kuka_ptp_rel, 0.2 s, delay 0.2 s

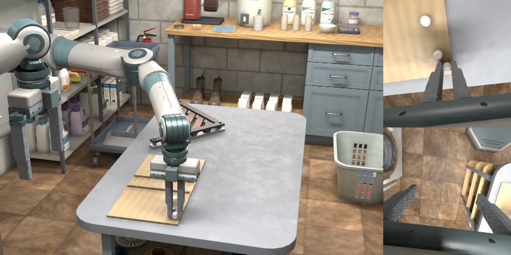R joints 120 70 -93 111 -71 110 -136, 477 -440 323, 0 0 -100, 0 100 0, 128. L joints 90 -7 -107 56 100 -76 -27, 682 -117 28, 0 0 -100, 100 3 0, 17. Torso joints 737. Base. Camera 1019 -1348 815, -21 90 -38, 97 23 1

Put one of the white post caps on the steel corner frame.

R: PTP_REL {A1 0.18, A2 -0.22, A3 0.09, A4 -0.27, A5 0.17, A6 0.25, A7 0.02}
L: PTP_REL {A1 2.79, A2 5.13, A3 -0.16, A4 5.83, A5 1.22, A6 -0.32, A7 0.20}
L: GRIP(0.0)
SET_torso({t1 -2.6})
